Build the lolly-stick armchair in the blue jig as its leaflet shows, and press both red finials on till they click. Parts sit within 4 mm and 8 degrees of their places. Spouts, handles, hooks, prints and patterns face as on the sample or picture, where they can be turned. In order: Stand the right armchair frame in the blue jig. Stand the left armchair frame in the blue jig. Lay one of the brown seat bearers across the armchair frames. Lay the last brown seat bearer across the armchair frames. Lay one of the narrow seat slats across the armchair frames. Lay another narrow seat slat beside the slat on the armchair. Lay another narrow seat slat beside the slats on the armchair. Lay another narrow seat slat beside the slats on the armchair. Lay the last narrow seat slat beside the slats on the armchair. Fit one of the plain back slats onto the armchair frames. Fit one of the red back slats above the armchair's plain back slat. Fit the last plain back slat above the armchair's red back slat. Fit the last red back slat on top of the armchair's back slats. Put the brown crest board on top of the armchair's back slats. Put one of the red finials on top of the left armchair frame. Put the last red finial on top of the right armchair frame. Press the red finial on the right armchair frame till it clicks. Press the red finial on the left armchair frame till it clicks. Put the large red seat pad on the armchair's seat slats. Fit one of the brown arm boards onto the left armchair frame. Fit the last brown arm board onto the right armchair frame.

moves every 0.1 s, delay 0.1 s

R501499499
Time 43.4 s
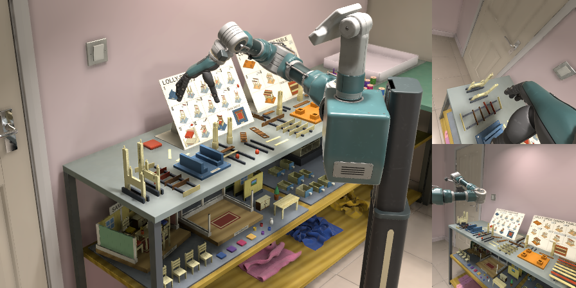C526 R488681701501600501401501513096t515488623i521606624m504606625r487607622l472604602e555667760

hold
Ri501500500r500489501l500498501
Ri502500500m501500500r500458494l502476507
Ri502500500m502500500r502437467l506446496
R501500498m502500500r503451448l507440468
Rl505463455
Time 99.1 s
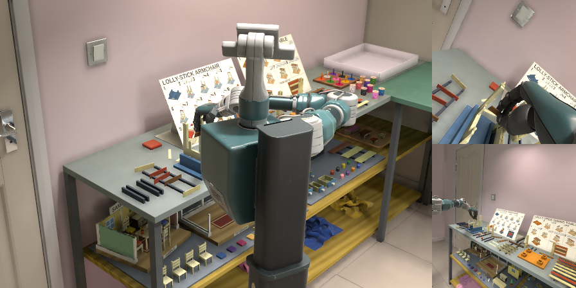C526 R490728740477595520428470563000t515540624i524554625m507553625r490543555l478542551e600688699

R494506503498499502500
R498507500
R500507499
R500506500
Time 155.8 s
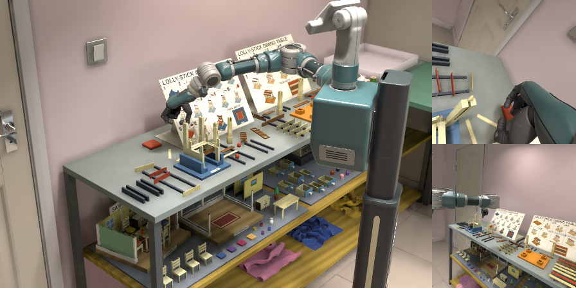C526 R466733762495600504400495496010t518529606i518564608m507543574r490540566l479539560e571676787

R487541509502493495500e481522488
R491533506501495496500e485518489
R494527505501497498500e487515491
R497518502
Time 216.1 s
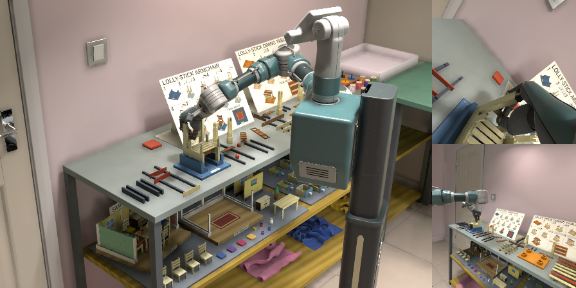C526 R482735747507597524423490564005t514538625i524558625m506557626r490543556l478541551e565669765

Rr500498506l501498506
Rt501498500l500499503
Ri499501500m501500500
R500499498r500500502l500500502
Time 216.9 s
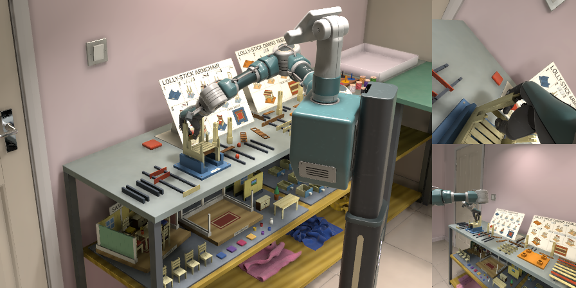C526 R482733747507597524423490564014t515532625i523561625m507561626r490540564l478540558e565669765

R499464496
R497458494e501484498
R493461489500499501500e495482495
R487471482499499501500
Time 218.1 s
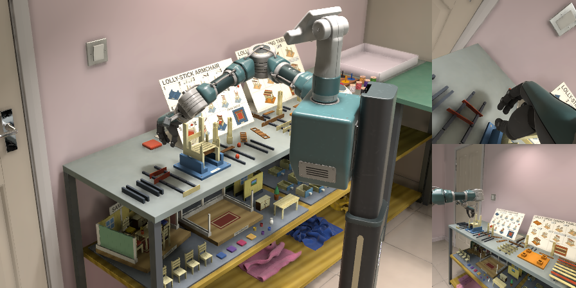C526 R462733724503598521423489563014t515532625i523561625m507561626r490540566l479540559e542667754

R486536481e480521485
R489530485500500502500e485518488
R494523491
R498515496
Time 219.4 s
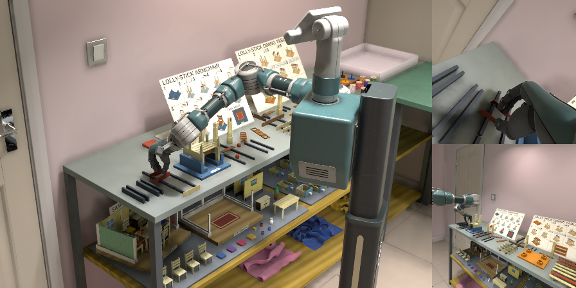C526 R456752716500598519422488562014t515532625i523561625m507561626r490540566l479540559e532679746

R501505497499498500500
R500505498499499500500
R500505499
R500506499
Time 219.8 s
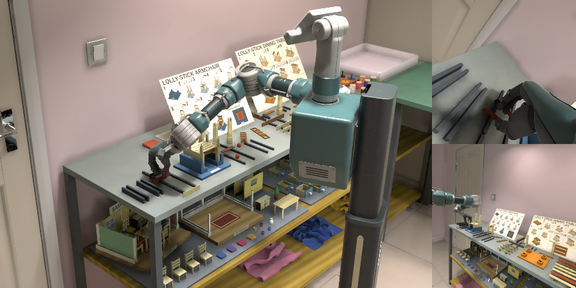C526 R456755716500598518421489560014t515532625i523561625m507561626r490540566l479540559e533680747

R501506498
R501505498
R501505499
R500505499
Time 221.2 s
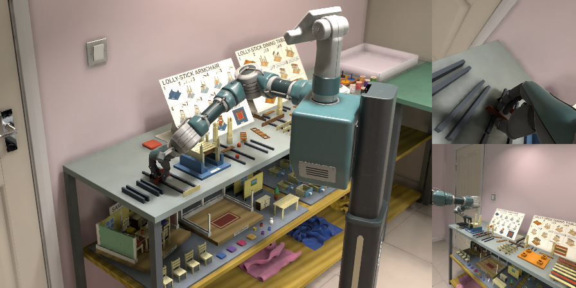C526 R456758716500598518421489560010t515534625i524560626m507559626r490540566l479540559e533683746

Rt500505499i499492499m500494499
Rt500505500i499493499m500495500
Rt500502500i499497499m500499500
Rt500507497i499496498m499497498r500500499
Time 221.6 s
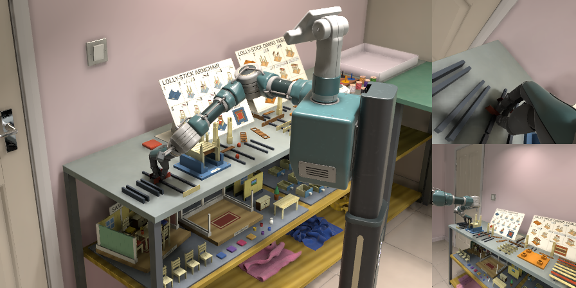C526 R456757716500598518421489560000t515539625i524554626m507553626r490540566l479540559e533683746

Rt501513495i498493497m499495496r500500497l500500497
Rt502515494i498492497m499493496
Ri498492497r500500497
Rr500500497l501501498
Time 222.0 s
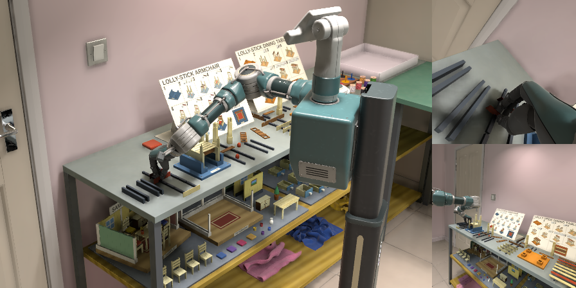C526 R456758716500598518421489560000t515541624i524553626m506553625r490540563l479540557e533683746

R501499499l501501498
R501495499r500500497l501501498
R502488499t501514495l500500498
R505480498r500501497l500500498
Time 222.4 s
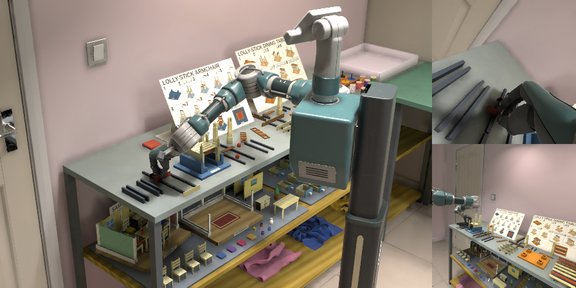C526 R456756716500598518421489560000t515541624i523553626m506553625r490540560l479541554e533682747

R511474498
R521469499501501500500r500501498l500501498
R529465500501502501500
R533462502501502501500e520476514
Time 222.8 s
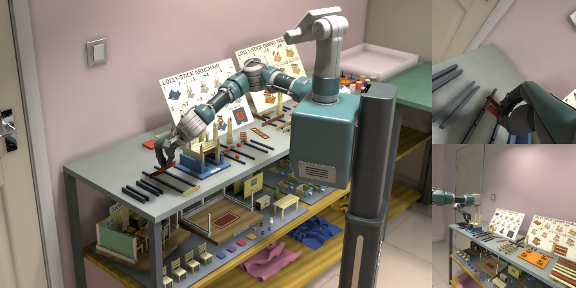C526 R463745716500598518421489561000t515541624i523553626m506553625r490541557l479541552e536677750

R534461506501502501500r499501499
R533459511501502501500
R532460517501503501500
R529463524502503500500
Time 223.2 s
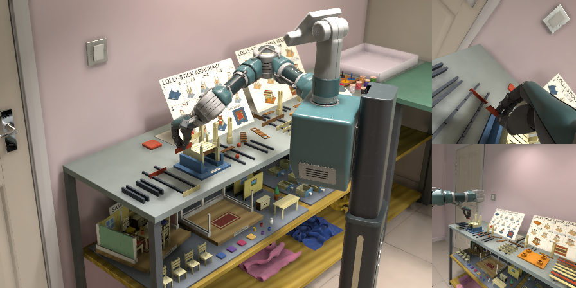C526 R476728720498598519423486563000t515541624i523553626m506553625r490542557l478542551e547668757

R525468529502503500500e539485517
R518473533501502501500
R513480533501502501500
R508485529501502501500
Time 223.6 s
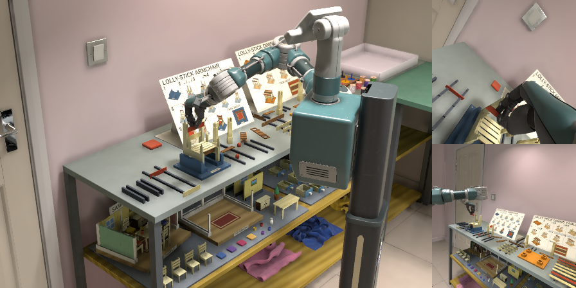C526 R486715733497598521426484565000t515541624i523553626m506553625r490542556l478542551e563663764

R504489523
R502493515501501500500
R501495509
hold
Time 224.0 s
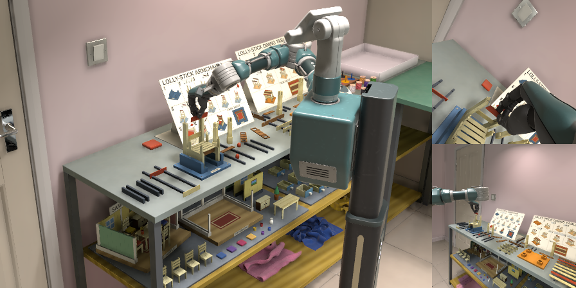C526 R487712742497597522427483566000t515541624i523553626m506553625r490542556l478542551e572663766

hold
hold
R498499501504497504500
R496499504508494507500
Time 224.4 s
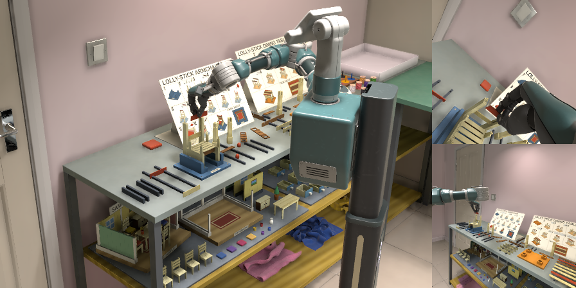C526 R487711743497597523427482566000t515541624i523553626m506553625r490542556l478542551e573663767

R494500506507495507500
R492502507504498505500
R493504505
R496505502501500501500
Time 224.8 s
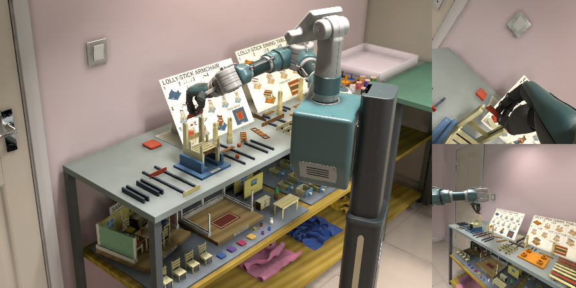C526 R484712747487594531426470560000t515541624i523553626m506553625r490542556l478542551e575665767

R498506500e500500500
R499507500
R499506500
R499506500
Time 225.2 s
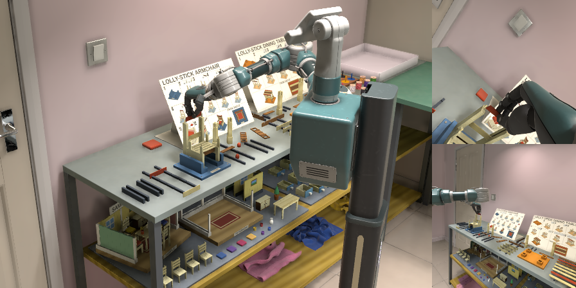C526 R483714747486594531426470560000t515541624i523553626m506553625r490542556l478542551e574666767

R501504498
R504502496
R506502496
R505502497
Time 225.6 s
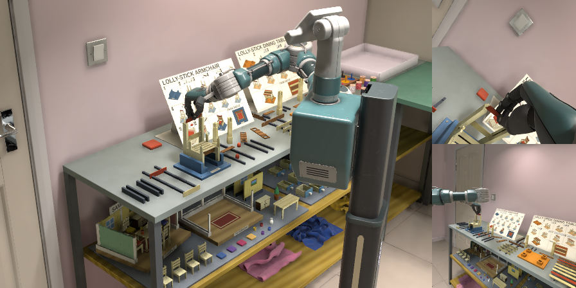C526 R483716747486594531426469560000t515541624i523553626m506553625r490542556l478542551e574666767

R503501496500500499500
R500501495499500499500
R497501498498500498500
R496500503497500497500
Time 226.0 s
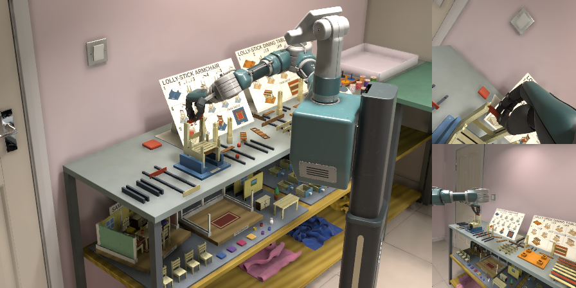C526 R484716746487595530426471560000t515541624i523553626m506553625r490542556l478542551e574667767

R497501505495500494500
R497502504493500492500
R498501501495500494500
R499500499
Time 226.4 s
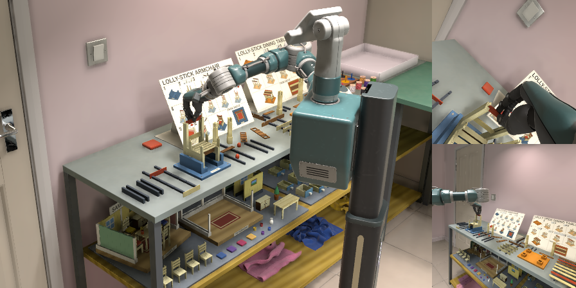C526 R482718748496597522424483562000t515541624i523553626m506553625r490542556l478542551e573666767

hold
hold
R500502499499500499500t500514494m500492496r500501499
R499506499498500499500
R499512499499500499500
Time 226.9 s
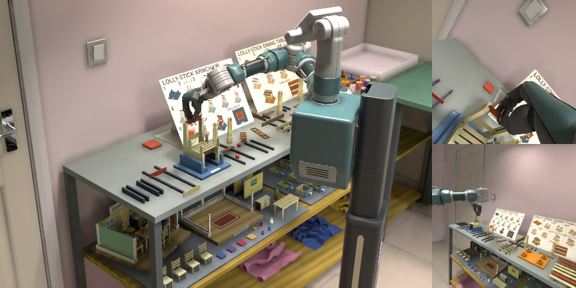C526 R482718748498598521423484562000t515541624i523553626m506553625r490542556l478542551e573666767

R500517499499500499500e498505500
R500518499e500504501
R501517499e499504500
R501513498e499504500
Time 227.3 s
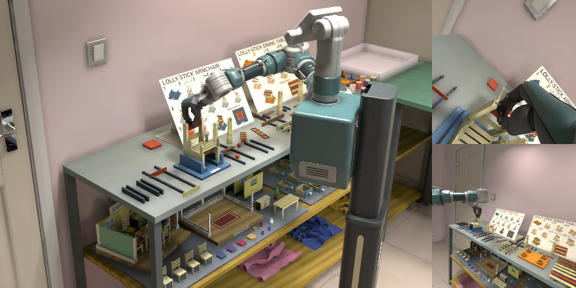C526 R482725748499598519423487563000t515541624i523553626m507553625r490543556l478542551e572668767

R501508498e499505500
R500503499
hold
hold
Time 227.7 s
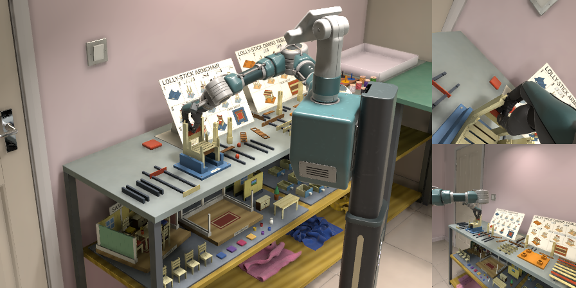C526 R482729748499598520423487563000t515541624i523553626m507553625r490543556l478542551e571669767

hold
Rt500507498i500497499m499496498
Rt500499500i500499500m500499500
Ri500501500m500501500
Rt500499500i499502500m500502500
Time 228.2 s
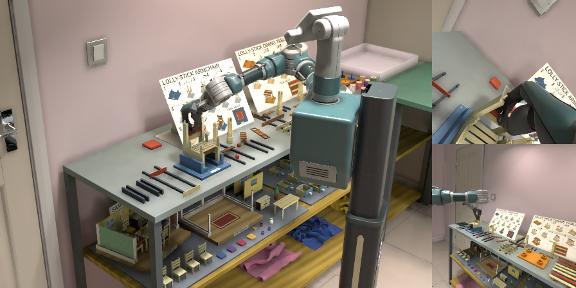C526 R482729748499598519423487562000t515539624i524553626m507553625r490543556l478542551e571669767

R501499498t500499500i500503500m500503500
Rt500498500i500503500m500503500
Rt500494500i500506500m500506500r500499504l500499502
Rt500495500l501498505
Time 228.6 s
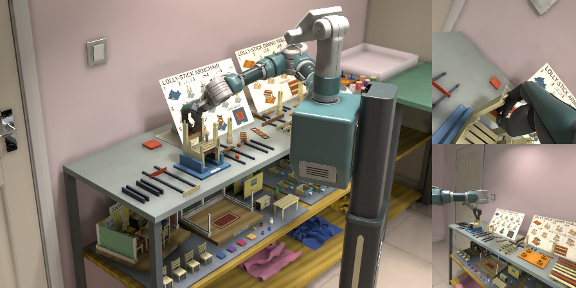C526 R482729748499598519423487562003t515538624i523556626m507556625r490543556l478542551e571669767

Rm499504500r500497504l500499504
Rr500499505
Rr500499505l500500502
Rr500500504
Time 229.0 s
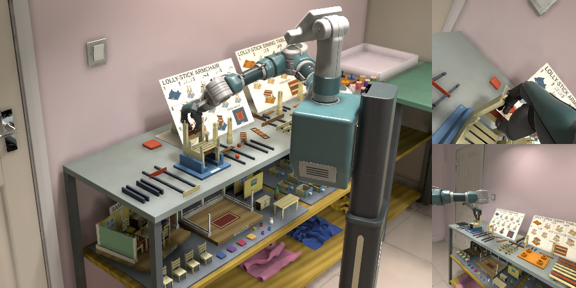C526 R482729748499598519423487562013t515533624i523561626m507561625r490540561l478540555e571669767

R500496499l500500502
R500491499r500500501
R501483498r500500501l500500502
R503475496l501500501
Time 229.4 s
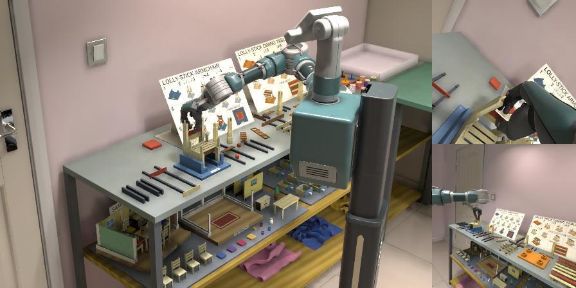C526 R482727748499598519423487562013t515533624i523561626m506561625r490540565l478540558e571669767

R507473491
R512477484499500500500l501499501
R517489474498501501500e503494500
R521504465498501501500e499497500
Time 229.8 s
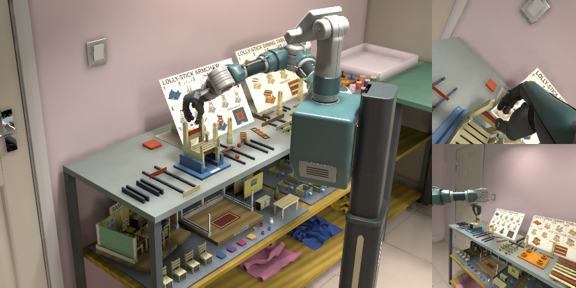C526 R484717745499598519423487563014t515533624i523561626m506561625r490540566l479540559e573665767

R520515458497501501500
R516521453497502501500
R510525451497502501500
R502528451496501500500e459509486
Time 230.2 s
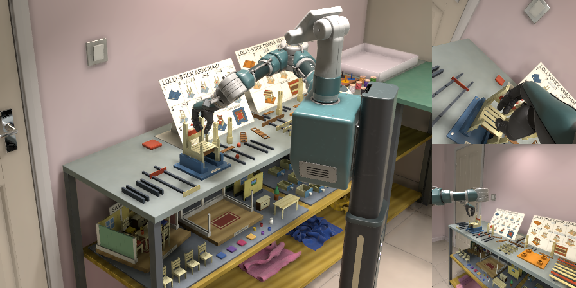C526 R492722728497599515425488565014t515533624i523561626m506561625r490540566l479539560e568666766

R495531453496501501500e456513483
R490534457497501501500e455518479
R486535461497501501500e459523478
R483532466497501501500e464522477
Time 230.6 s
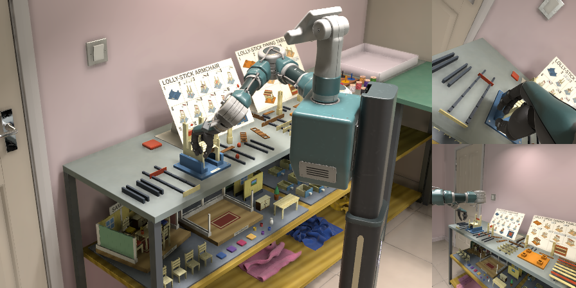C526 R491735708496599510426490567014t515533624i523561626m506561625r490540566l479539560e549671758

R484527472498501501500
R487522479499501501500
R492517486
R497513493
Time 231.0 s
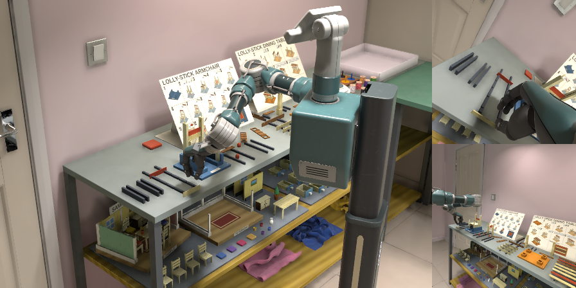C526 R484747696495600507427491568014t515533624i523561626m506561625r490540566l479539560e536680749

R500508498
hold
R500501499499500500500
hold
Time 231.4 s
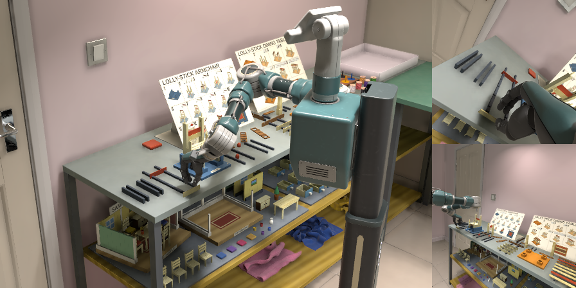C526 R483751695494600507427491568014t515533624i523561626m506561625r490540566l479539560e534683748

R501500499500500500500
R501500499
R501503499
R501505499
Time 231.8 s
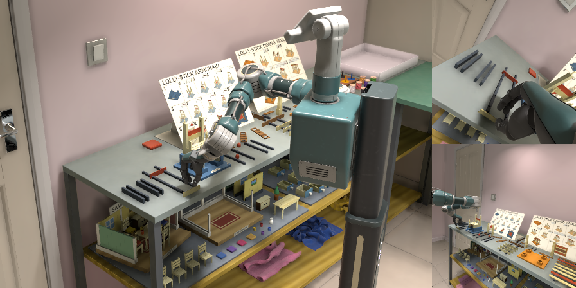C526 R483752695494600506427492568014t515533624i523561626m506561625r490540566l479539560e535683748

R501506499500501500500
R501505499e499501499
R500505498e498501498
R500505498e499502499
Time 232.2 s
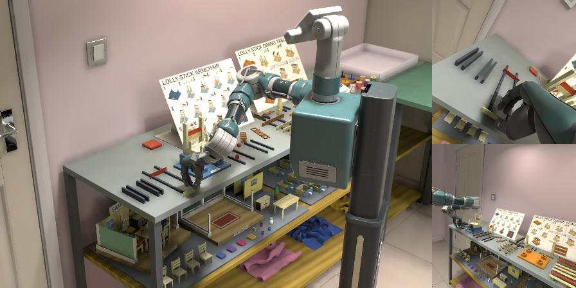C526 R483754695495600506428492569014t515533624i523561626m506561625r490540566l479539560e534684748

R500505499e500504499
R501505500e501503500
R501506499e500501500
R501506499e500504499
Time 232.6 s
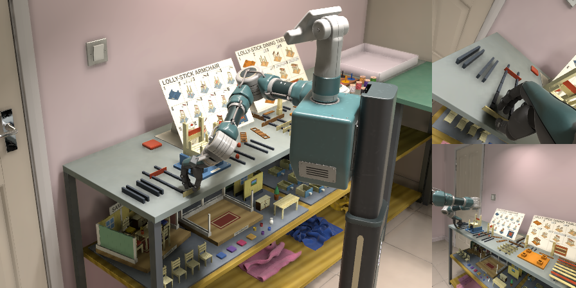C526 R483757695495600506428492569014t515533624i523561626m506561625r490540566l479539560e534685747

R500505499e501504501
R500503499
R501503499
hold
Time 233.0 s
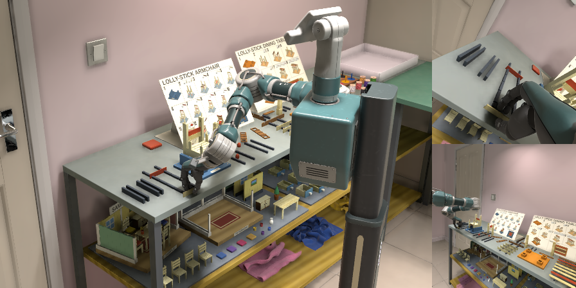C526 R483759695495600506428492569014t515533624i523561626m506561625r490540566l479539560e534686747

R500502499
R500500499
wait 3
Rt501499501
hold
Rt501504500i500494499m500495500
R501499499t500505500i500494500
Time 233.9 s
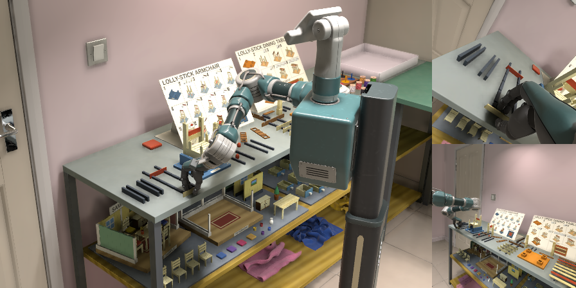C526 R483759695495600506428492569013t515533625i523561626m506561625r490540566l479539560e534687747

Rt500506500i500494500m500495500
Rt500505500i500495500m500495500
Rt500505500i500495500m500495500
Ri500497500m500497500
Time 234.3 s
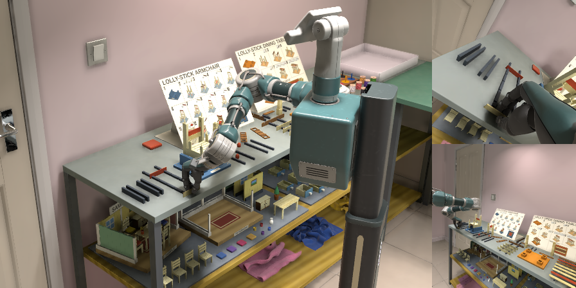C526 R483759695495600506428492569001t515538625i523554626m506555625r490540566l479539560e534687747

Rt501506497i499497498m500498498r500500499l500500499
Rt501512495i499495497m499496497r500500497l500500497
Rt502516493i498493496m499494496l501500497
Rr500500497
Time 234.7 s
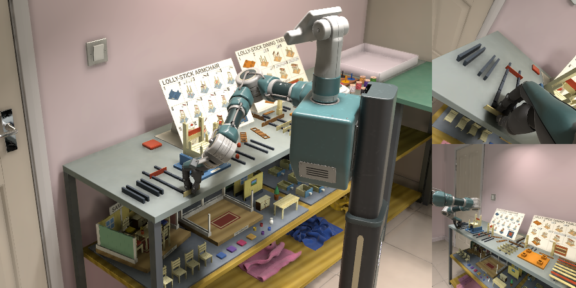C526 R483759695495600506428492569000t515540624i524553625m506554625r490540565l479539558e534687747

Rt502514495r500500497l501501498
R500500498i498492497l501500498
Rr500500497l500500498
R500500499r500500497l500500498
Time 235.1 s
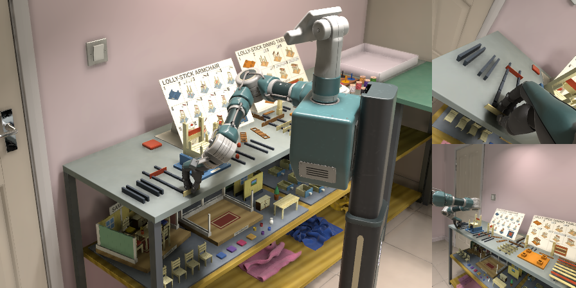C526 R483759695495600506428492569000t515541624i523553625m506554625r490540561l479540555e534687747

hold
Rr500501498l500501498
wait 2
R501495499r500501498l500501499
R501489499
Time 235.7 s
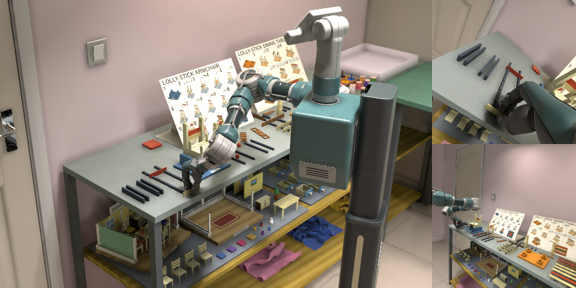C526 R483759695495600506428492569000t515541624i523553625m506554625r490540558l479541552e534687747

R501481502
R502475506r499502499
R504468515501500501500e515479514
R507464523e523475520
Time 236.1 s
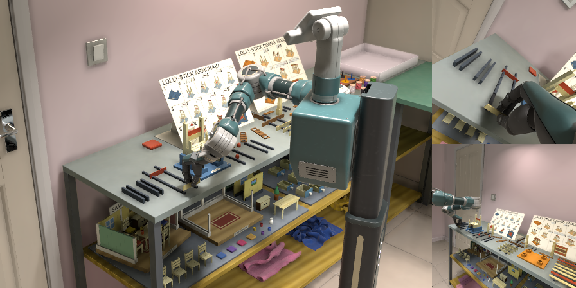C526 R483752696494600506428492569000t515541624i523553625m506554625r490542556l478541551e536683749

R508460528501499501500e531473522
R508459529501499501500
R508461531502499501500
R508462533502500502500
